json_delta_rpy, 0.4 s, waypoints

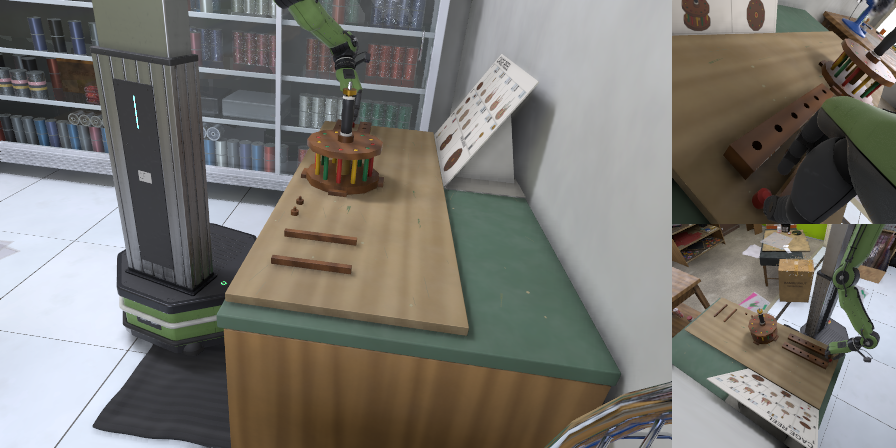R 230 -472 794, -3 -6 -100, -83 -56 6, 13, tips 15 27 124, 16 67 126, 6 44 75, -10 41 66. Base. Camera -1094 -952 1169, 82 31 -48, 39 -92 7

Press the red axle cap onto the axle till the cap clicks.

{"arm": {"position": {"x": 5.5, "y": 0.3, "z": -18.8}, "rotation": {"roll": 1.1, "pitch": -1.7, "yaw": -0.2}, "thumb": {"thumb_x": 0.1, "thumb_y": -0.3, "thumb_z": 0.1}, "index": {"index_x": -0.1, "index_y": 0.3, "index_z": 0.0}, "middle": {"middle_x": -0.1, "middle_y": -0.1, "middle_z": 0.4}, "ring": {"ring_x": 0.0, "ring_y": 0.0, "ring_z": 0.1}}}
